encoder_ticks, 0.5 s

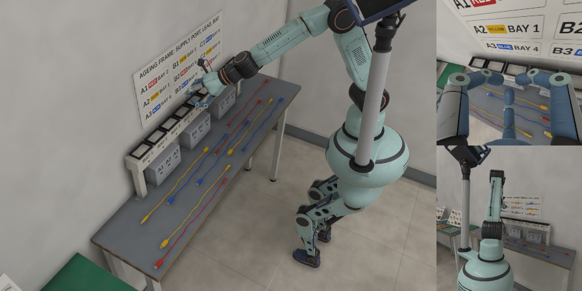R joints -38 18 100 89 -9 51, 551 400 349, 71 42 -56, -4 -77 -63, 21, tips 0 -18 133, 16 10 132, -16 9 132. Torso joints 278. Base. Camera -124 1318 1178, 37 -62 -69, -86 -51 0
1612,2250,3187,3063,1950,2625,21,0,-18,133,16,10,132,-16,9,132,278,0,0,2048

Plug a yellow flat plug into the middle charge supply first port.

1572,2343,3131,3241,1759,2864,21,0,-18,133,16,9,133,-16,9,133,278,0,0,2048
